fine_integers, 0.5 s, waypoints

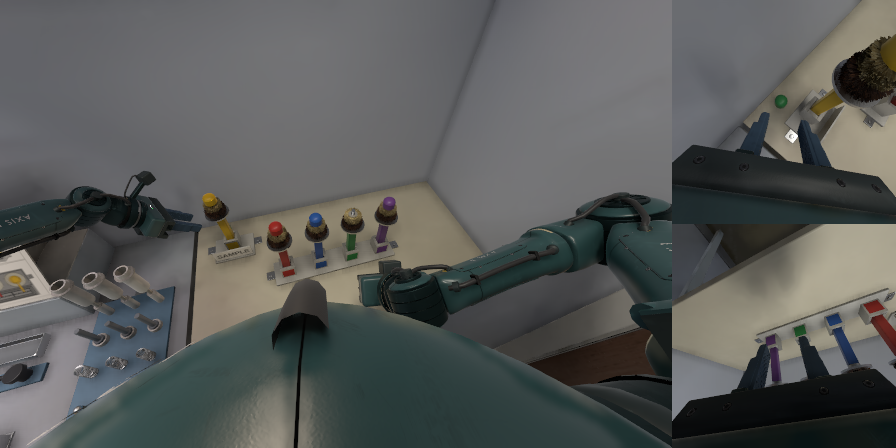R 330 -121 134, 56 0 -83, 0 100 0, 41. L 555 334 104, 40 -49 -78, -77 -64 1, 41. Base. Head -6 51. Camera 105 -7 613, 62 -6 -78, -10 -100 0
32995,-12130,13419,45,25428,-2,4131,55542,33378,10441,24601,-11474,8694,4085,0,0,0,-996,8931

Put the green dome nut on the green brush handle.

33019,-12148,13410,65,25433,4,4131,60195,28326,1877,24625,-11257,9000,4085,-8,2,2,-1003,8930
